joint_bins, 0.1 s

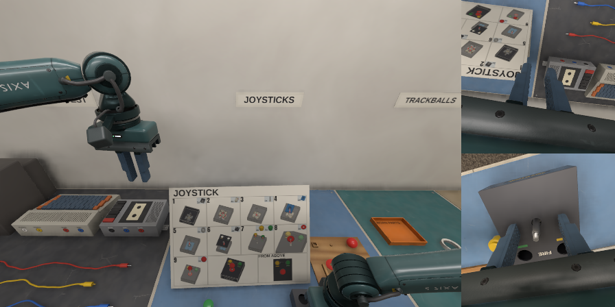R joints 81 57 -123 127 -121 62 -100, 288 -225 55, 0 0 -100, 1 100 0, 54. L joints 120 45 -105 102 -68 93 -130, 440 204 381, 0 1 -100, 9 100 1, 21. Torso joints 498. Base. Camera 117 1 628, 86 0 -51, 0 -100 0

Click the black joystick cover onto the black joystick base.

128 128 128 129 127 129 129 124 128 128 128 128 128 128 128 48 128 128 128 128
